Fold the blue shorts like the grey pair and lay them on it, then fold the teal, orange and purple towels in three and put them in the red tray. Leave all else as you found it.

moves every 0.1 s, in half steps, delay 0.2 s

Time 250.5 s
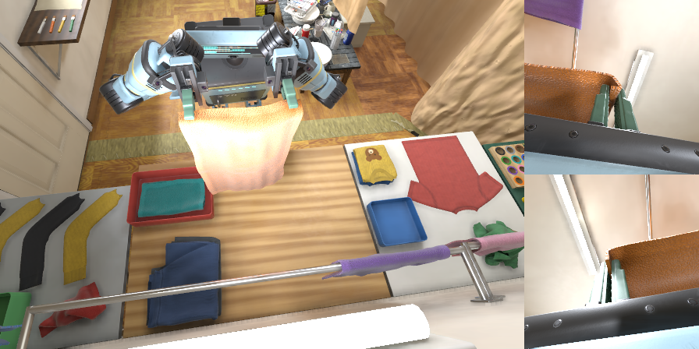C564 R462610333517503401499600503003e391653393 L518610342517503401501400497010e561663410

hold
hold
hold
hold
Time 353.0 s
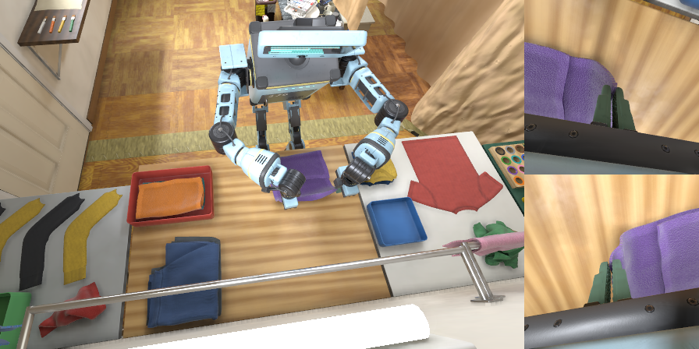C564 R527742337499600507482493598005e467694380 L583742350499600507518507402005e630691408

R491478543494500499500 L491478543494500499500
R490478545493500500500 L490478545492500498500
R491482548494500499500 L489482547492500498500
R491486548492500498500 L490486545492500498500
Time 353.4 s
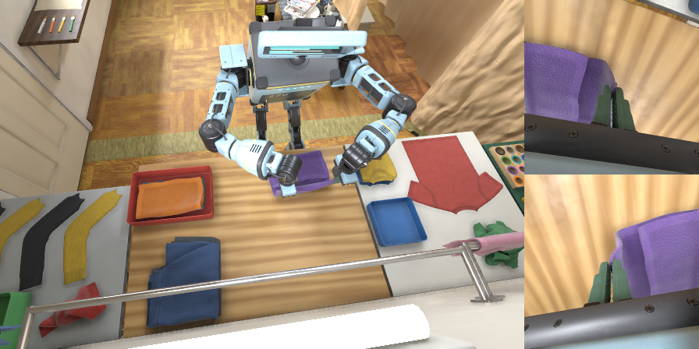C564 R525736346500600502482498598005e458691382 L581736358499600502518502402005e637688411

R489490547492500498500 L490490545494500499500
R490496545494500499500 L490496545494500499500
R492502546494500499500 L492500546492500498500
R491506548494500499500 L491504548492500498500
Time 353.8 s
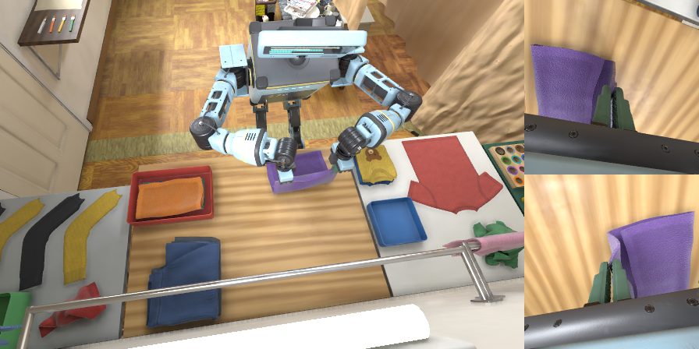C564 R523733356501600496482504598005e450690383 L579733368501600496518496402005e642686414

R491508548494500499500e474498508 L489508547493500500500e515494513
R491512548492500498500 L489512547493500500500
R491514548491500499500 L492514546492500498500
R490516545493500500500 L490514545492500498500
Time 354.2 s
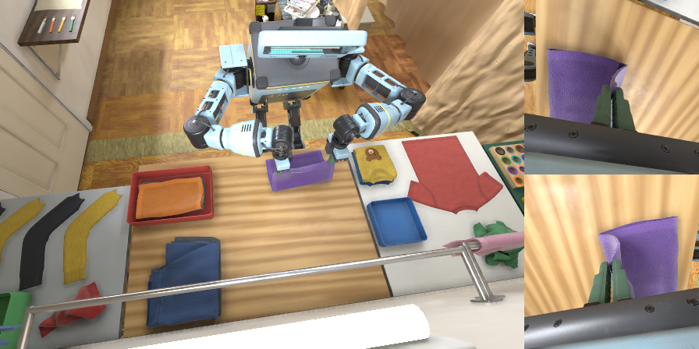C564 R521734366502600490482510598005e445691385 L577734378502600490518490402005e646685417

R491516543494500499500 L490516542494500499500
R492520542494500499500 L491520541494500499500
R492526542496500500500 L492526542494500499500
R491530539496500500500 L493530540494500499500
